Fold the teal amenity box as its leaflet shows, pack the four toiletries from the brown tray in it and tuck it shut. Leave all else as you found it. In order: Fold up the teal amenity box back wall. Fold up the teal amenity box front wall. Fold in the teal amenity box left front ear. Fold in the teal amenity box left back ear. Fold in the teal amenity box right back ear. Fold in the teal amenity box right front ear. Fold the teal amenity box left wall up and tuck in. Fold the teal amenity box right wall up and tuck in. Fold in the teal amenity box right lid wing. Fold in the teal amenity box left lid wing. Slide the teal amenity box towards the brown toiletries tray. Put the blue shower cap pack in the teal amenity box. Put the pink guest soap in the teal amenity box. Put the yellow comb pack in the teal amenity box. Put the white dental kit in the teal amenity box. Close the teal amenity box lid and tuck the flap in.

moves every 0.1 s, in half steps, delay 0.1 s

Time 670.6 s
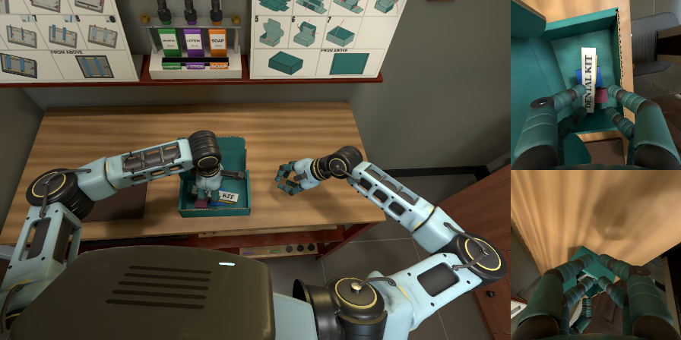C562 R532686346445581518542546421006t518489631i519511631m481511631r481489631e608630275 L479684335500600501488501401025t519521630i519480630m481480630r481520630e408636307

R472532615563438527500 L489368490499484480500t500501501i500498501m500498501r500502501
R458538626560442526500 L482370509498482468500
R445544622556444525500 L474374525498482459500
R423548584545440521500 L471382547498484453500
R401548542534436518500 L470392566500486452500m500499500e465482486
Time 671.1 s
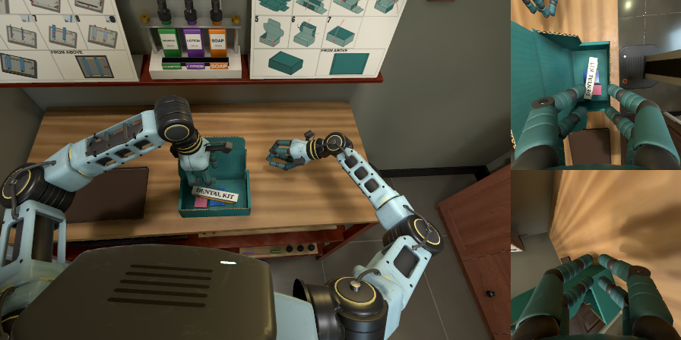C562 R524694372421559516555580475006t518489631i519511631m481511631r481489631e595647289 L476656336521598501501501400027t519522631i519479631m481479631r481522631e401629306

R379540504520438511500 L471412588500490459500e484484494
R364530484510444506500 L474434600501496465500e505484505
R355520474504456501500 L484468583501498473500e515496509
R357512473502468499500 L497496552501500481500e509504504
R378506474501480498500 L504508522e504512499
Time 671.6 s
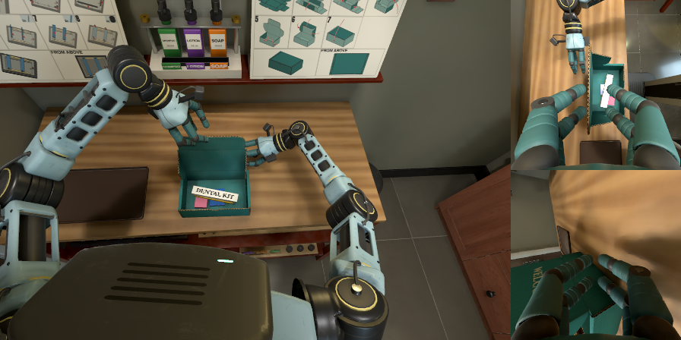C562 R493702371416552485551585509006t518489631i519511631m481511631r481489631e562654308 L472641356548588502506499400028t519522631i519478631m481478631r481522631e398626305

R408500478501488498500 L503506505503498495500e502510499
R447498485 Le500504500
R477498491500498500500
hold
hold
